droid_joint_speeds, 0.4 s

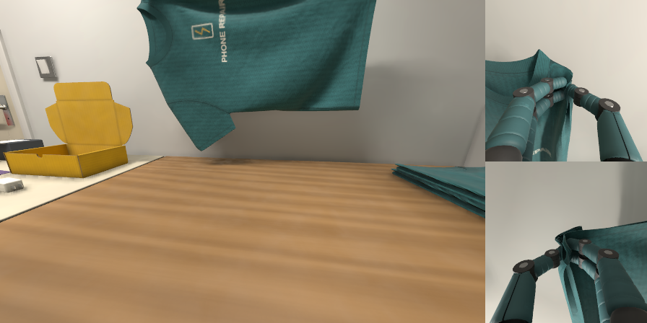R joints 124 76 -61 82 47 -61 -127, 732 -332 552, 98 -13 -14, -13 9 -99, 0, tips 0 -5 142, 12 8 145, -12 8 145. L joints 128 61 -68 51 -107 38 19, 824 279 547, 98 -14 -14, 14 -3 99, 0, tips 0 8 143, 12 -7 144, -12 -8 144. Torso joints 406. Base. Head 0 15. Camera 192 0 183, 97 0 -26, 0 -100 0

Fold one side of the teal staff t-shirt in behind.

[-0.12, -0.05, 0.20, -0.01, -0.06, -0.07, -0.07, 1.00, 0.000, 0.000, 0.000, 0.000, 0.000, 0.000, 0.000, 0.000, 0.000, -0.01, 0.00, 0.00, 0.00, 0.00, 0.00, 0.00, 1.00, 0.000, 0.000, 0.000, 0.000, 0.000, 0.000, 0.000, 0.000, 0.000, 0.001, 0.000, 0.000, 0.000, 0.00, 0.00]
